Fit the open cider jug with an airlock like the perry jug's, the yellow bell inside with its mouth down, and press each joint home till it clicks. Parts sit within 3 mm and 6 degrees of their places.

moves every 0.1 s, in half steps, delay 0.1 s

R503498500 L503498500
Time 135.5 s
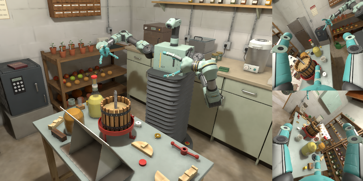C525 R444605634536507407412470463142t500418647i571541647m429541647e471583737 L549584530417507556555490583142t500582647i571459647m429459647e623640522

R503494500 L503494500
R503486500e497490497 L504486501e500488500
R504472501e497476497 L504474501e500476500
R503456503e499462499 L504458501e500460500
R503444503e499452499 L504446501e499448499
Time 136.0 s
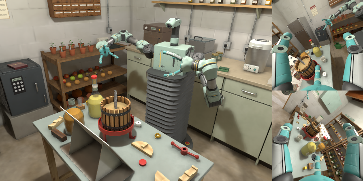C525 R444603633536507407412470463142t500418647i571541647m429541647e471582737 L549582530417507556555490583142t500582647i571459647m429459647e623638522

R504434501e499446499 L503436503e497440497
R503434500e497444497 L501434501e497438497
R503436500e497444497 L501436501e497440497
R503444500e497448497 L503444500e497446500
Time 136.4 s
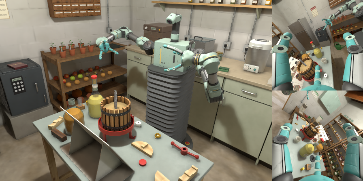C525 R444594634536507407412470463142t500418647i571541647m429541647e471573737 L549573530417507556555490583142t500582647i571459647m429459647e622629521

R503444500e497448497 L503444500e499446501
R504442501e497446497 L504444501e499446501
R504440501e497444497 L504440501e500442500
R503442503e497446497 L504442501e500444500
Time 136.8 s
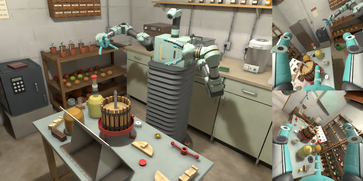C525 R444585633536507407412470463142t500418647i571541647m429541647e471565737 L548564530417507556555490583142t500582647i571459647m429459647e622620521

R501442501e497448497 L504442501e500444500
R501442501e497448497 L503442500e499444499
R503444500e497450497 L503446500e499448501
R504446501e497448497 L503446500e499448501
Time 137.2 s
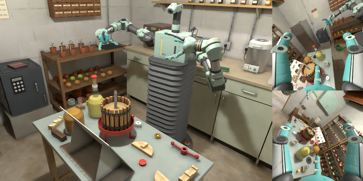C525 R444576634536507407412470463142t500418647i571541647m429541647e471556737 L549555530417507556555490583142t500582647i571459647m429459647e622611521

R504444501e496448499 L504446501e499448501
R504442501e497446497 L503442503e500444500
R503442500e497448497 L503444503e500446500
R503446500e496450496 L503448503e500448500
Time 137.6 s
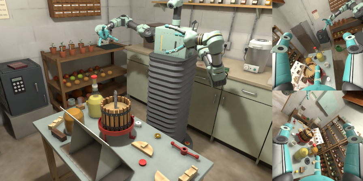C525 R444567634536507407412470463142t500418647i571541647m429541647e471547737 L549546530417507556555490583142t500582647i571459647m429459647e622603521

R503452500e494452497 L504454501e500454503
R504462501e494456497 L504462501e503462506
R504476501
L503488500
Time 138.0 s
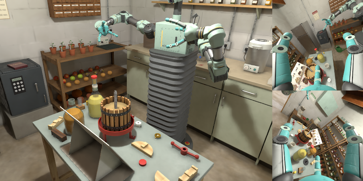C525 R444559634536507407412470463142t500418647i571541647m429541647e471539737 L549539530417507556555490583142t500582647i571459647m429459647e622595521

L503496500
hold
hold
hold
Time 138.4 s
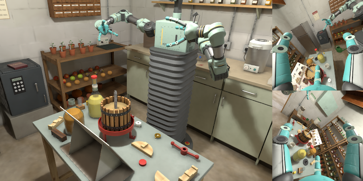C525 R444558634536507407412470463142t500418647i571541647m429541647e471537737 L548538530417507556555490583142t500582647i571459647m429459647e623594522

hold
E493511
E479532
E465553
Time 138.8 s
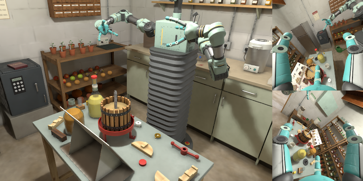C525 R444558634536507407412470463142t500418647i571541647m429541647e471537737 L548538530417507556555490583142t500582647i571459647m429459647e623594522

E461558
E471542
hold
hold
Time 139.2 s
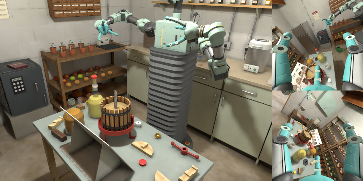C525 R444558634536507407412470463142t500418647i571541647m429541647e471537737 L548538530417507556555490583142t500582647i571459647m429459647e623594522

hold
hold
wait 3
B505495504
B514486510
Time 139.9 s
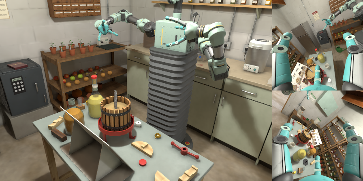C525 R444558634536507407412470463142t500418647i571541647m429541647e471537737 L548538530417507556555490583142t500582647i571459647m429459647e623594522

B524476516
B532468522
B539462527
B543458530
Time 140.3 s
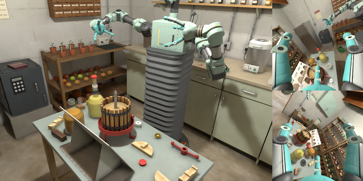C525 R434557626540507409414470460142t500418647i571541647m429541647e454537730 L543537527415507552552491585142t500582647i571459647m429459647e615593522

B545456532
B545456532
B542459529
B537464525
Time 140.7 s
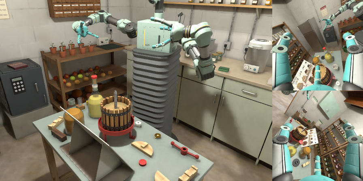C525 R408559608549507413418471452142t500418647i571541647m429541647e421537714 L525538519411507544544490589142t500582647i571459647m429459647e601594521

B530471521
B521479515
B511489508
hold
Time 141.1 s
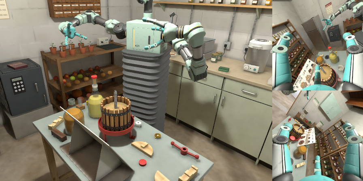C525 R393559593554507416421471447142t500418647i571541647m429541647e400536701 L515538513408507539538490592142t500582647i571459647m429459647e591594520

hold
hold
hold
hold
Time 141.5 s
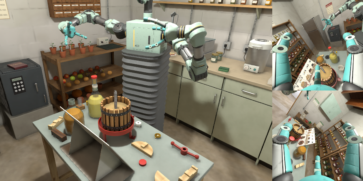C525 R394557594554507416421470446142t500418647i571541647m429541647e399536701 L518537514408507538537491592142t500582647i571459647m429459647e591594520

hold
hold
hold
hold
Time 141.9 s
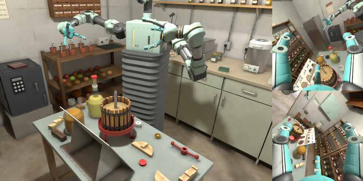C525 R392559593554507416421471446142t500418647i571541647m429541647e398537700 L515538512408507538537490592142t500582647i571459647m429459647e590594520

hold
hold
hold
R501500499t500501500i499500500m501500500
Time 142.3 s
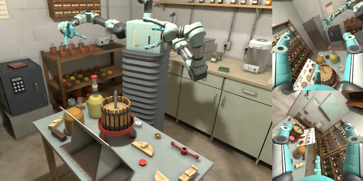C525 R393558593554507416421470446142t500418647i571541647m429541647e398537700 L516537513408507538537490592142t500582647i571459647m429459647e590594520

R504508493501496504500t500509500i492496500m508496500
R507520484503492511500t500512500i490494500m510494500
R511542469506484520500t500511500i491494500m509494500
R517558455507478527500t500508499i491495499m509495499
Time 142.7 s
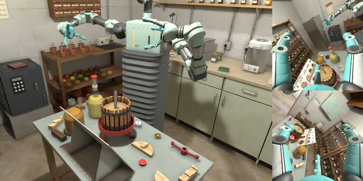C525 R393560592556508417422469445132t500426647i564537647m436537647e397538699 L516537513408507538537490592142t500582647i571459647m429459647e590594520

R519566446509474534500t500506500i491495500m509495500
R521564445509474540500t500505500i491495500m509495500
R522552452507476544500t500506500i490494500m510494500
R525540457507478547500t500507500i490494500m510494500
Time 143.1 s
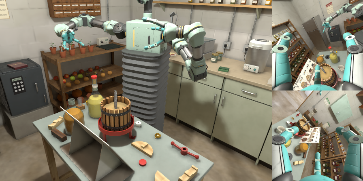C525 R396570584563522426437460434109t500435647i553531647m447531647e390544690 L516538513408507538537490592142t500582647i571459647m429459647e590594520

R527528464507480547500t500508500i490494500m510494500
R527518467506482548500t500508500i490494500m510494500
R525512472506484548500t500508500i490494500m510494500
R525506472505484549500t500508500i490494500m510494500
